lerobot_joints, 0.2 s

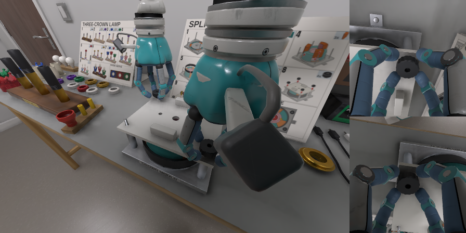R joints 86 31 -84 126 -98 81 -97, 273 -52 106, 0 0 -100, 88 48 0, 33, tips 0 -23 123, 23 0 123, 0 23 123, -23 0 123. L joints 102 28 -105 87 -72 61 98, 457 49 105, 0 0 -100, 90 45 0, 33, tips 0 23 123, 23 0 123, 0 -23 123, -23 0 123. Torso joints 495. Base. Head 0 38. Camera 163 0 251, 78 0 -62, 0 -100 0
{"right_j1.pos": 85.6, "right_j2.pos": 30.7, "right_j3.pos": -84.2, "right_j4.pos": 125.6, "right_j5.pos": -97.9, "right_j6.pos": 80.7, "right_j7.pos": -96.6, "right_grip.pos": 26, "right_thumb_x.pos": 0.0, "right_thumb_y.pos": -22.9, "right_thumb_z.pos": 123.0, "right_index_x.pos": 22.9, "right_index_y.pos": 0.0, "right_index_z.pos": 123.4, "right_middle_x.pos": 0.0, "right_middle_y.pos": 23.1, "right_middle_z.pos": 123.3, "right_ring_x.pos": -22.6, "right_ring_y.pos": 0.0, "right_ring_z.pos": 122.8, "left_j1.pos": 102.4, "left_j2.pos": 27.8, "left_j3.pos": -105.0, "left_j4.pos": 87.0, "left_j5.pos": -72.0, "left_j6.pos": 61.5, "left_j7.pos": 98.3, "left_grip.pos": 26, "left_thumb_x.pos": 0.0, "left_thumb_y.pos": 23.3, "left_thumb_z.pos": 123.3, "left_index_x.pos": 23.2, "left_index_y.pos": 0.0, "left_index_z.pos": 123.4, "left_middle_x.pos": 0.0, "left_middle_y.pos": -23.1, "left_middle_z.pos": 123.1, "left_ring_x.pos": -22.8, "left_ring_y.pos": 0.0, "left_ring_z.pos": 123.3, "t1.pos": 495.1, "forward.pos": 0.0, "left.pos": 0.0, "turn_left.pos": 0.0, "pan.pos": 0.1, "tilt.pos": 38.2}

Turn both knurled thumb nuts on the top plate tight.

{"right_j1.pos": 86.8, "right_j2.pos": 30.9, "right_j3.pos": -85.2, "right_j4.pos": 125.6, "right_j5.pos": -97.3, "right_j6.pos": 79.3, "right_j7.pos": -123.7, "right_grip.pos": 26, "right_thumb_x.pos": 0.0, "right_thumb_y.pos": -23.0, "right_thumb_z.pos": 123.0, "right_index_x.pos": 22.8, "right_index_y.pos": 0.0, "right_index_z.pos": 123.4, "right_middle_x.pos": 0.0, "right_middle_y.pos": 22.6, "right_middle_z.pos": 122.8, "right_ring_x.pos": -22.6, "right_ring_y.pos": 0.0, "right_ring_z.pos": 122.7, "left_j1.pos": 104.5, "left_j2.pos": 27.1, "left_j3.pos": -108.0, "left_j4.pos": 86.9, "left_j5.pos": -69.4, "left_j6.pos": 59.1, "left_j7.pos": 124.4, "left_grip.pos": 26, "left_thumb_x.pos": 0.0, "left_thumb_y.pos": 22.7, "left_thumb_z.pos": 122.5, "left_index_x.pos": 23.1, "left_index_y.pos": 0.0, "left_index_z.pos": 123.4, "left_middle_x.pos": 0.0, "left_middle_y.pos": -23.4, "left_middle_z.pos": 123.1, "left_ring_x.pos": -22.7, "left_ring_y.pos": 0.0, "left_ring_z.pos": 123.4, "t1.pos": 495.1, "forward.pos": -0.1, "left.pos": 0.0, "turn_left.pos": 0.0, "pan.pos": 0.1, "tilt.pos": 38.2}
